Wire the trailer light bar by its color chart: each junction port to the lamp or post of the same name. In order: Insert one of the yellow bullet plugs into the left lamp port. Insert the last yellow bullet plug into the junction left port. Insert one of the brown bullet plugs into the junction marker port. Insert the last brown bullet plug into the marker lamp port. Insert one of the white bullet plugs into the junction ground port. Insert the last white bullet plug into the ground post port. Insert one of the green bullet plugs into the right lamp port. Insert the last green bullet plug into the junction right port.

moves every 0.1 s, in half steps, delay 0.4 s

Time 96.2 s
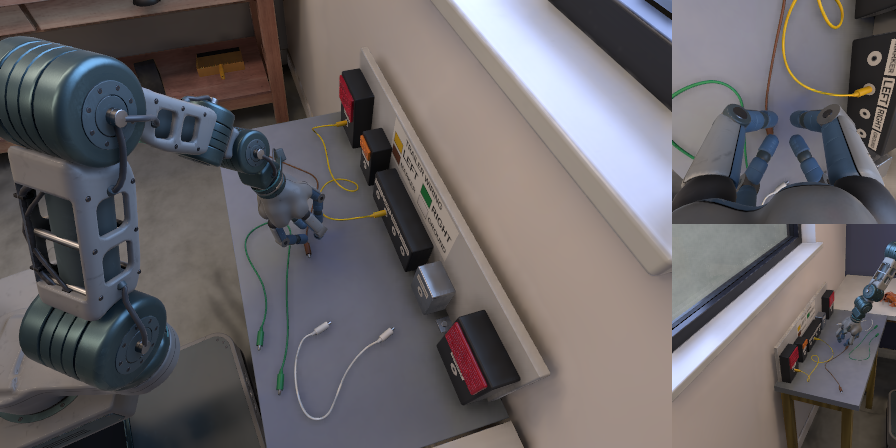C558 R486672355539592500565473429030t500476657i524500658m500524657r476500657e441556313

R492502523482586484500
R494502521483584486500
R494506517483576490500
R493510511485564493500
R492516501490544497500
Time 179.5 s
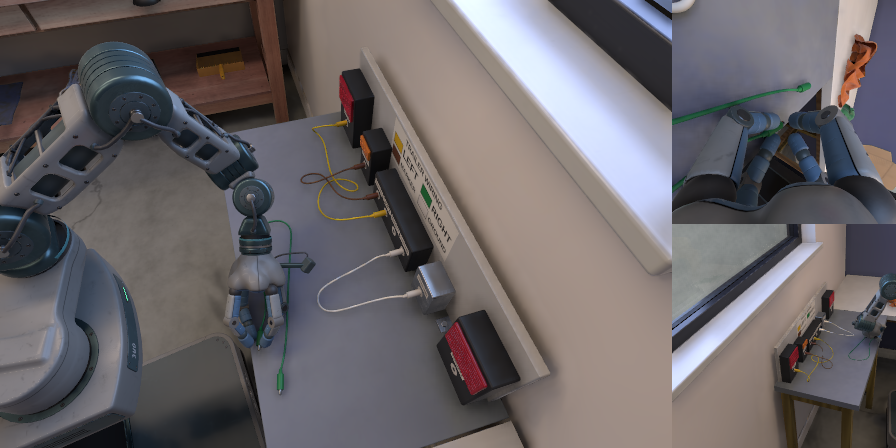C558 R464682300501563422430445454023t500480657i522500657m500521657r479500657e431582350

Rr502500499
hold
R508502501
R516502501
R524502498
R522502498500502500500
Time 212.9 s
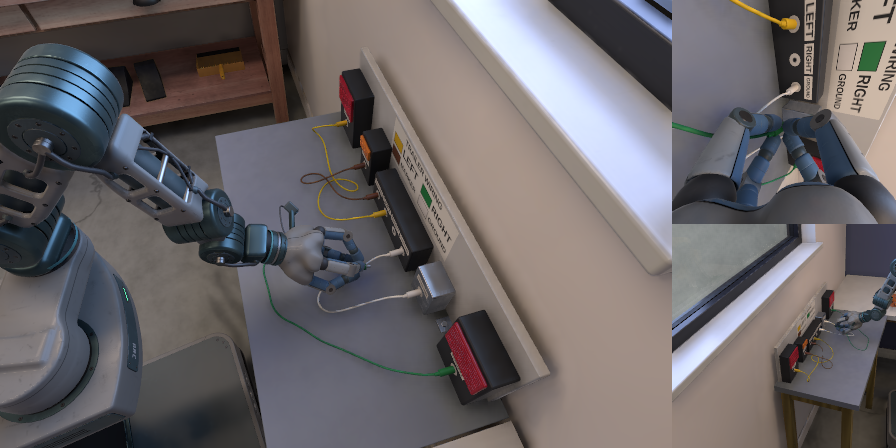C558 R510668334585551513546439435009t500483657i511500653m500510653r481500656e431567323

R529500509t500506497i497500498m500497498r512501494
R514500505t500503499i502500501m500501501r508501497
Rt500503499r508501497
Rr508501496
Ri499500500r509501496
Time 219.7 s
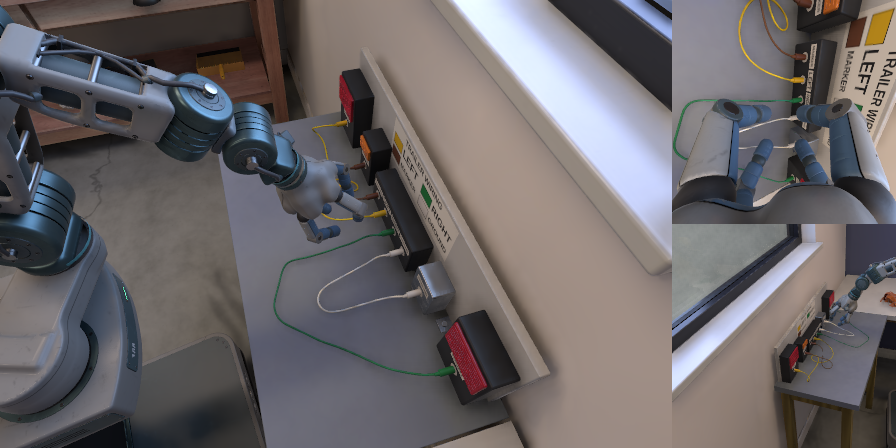C558 R502647347547587516581465453052t500464658i535500657m500535657r465500658e412551325

hold
hold
hold
hold
hold
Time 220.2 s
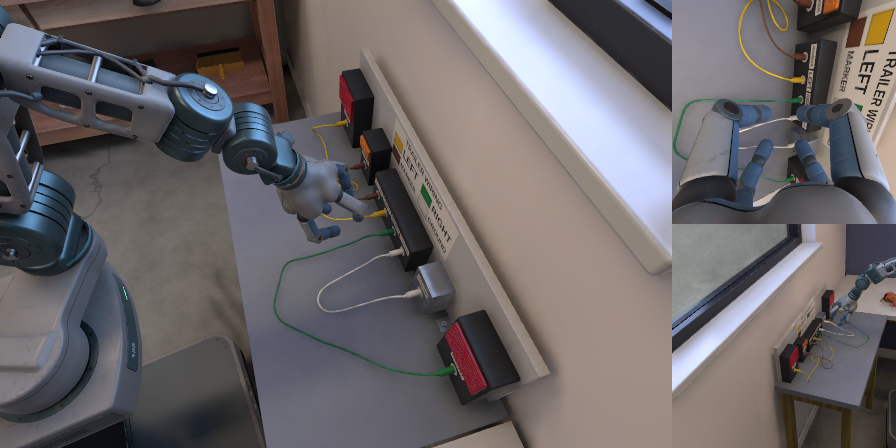C558 R502647347547587516581465453052t500464658i535500657m500535657r465500658e412551325

done
